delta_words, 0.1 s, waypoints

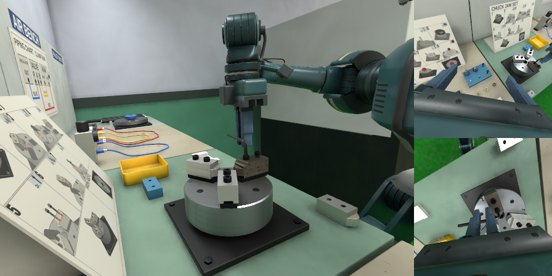R 72 116 439, 1 100 -1, 25 -1 -97, 12. L 220 -56 74, -79 60 8, 20 13 97, 110. Base. Camera 263, -1 24 97, 100 6 0

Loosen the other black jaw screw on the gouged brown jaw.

R left 19 down 1 near 5 cw 1 L right 0 B500500500
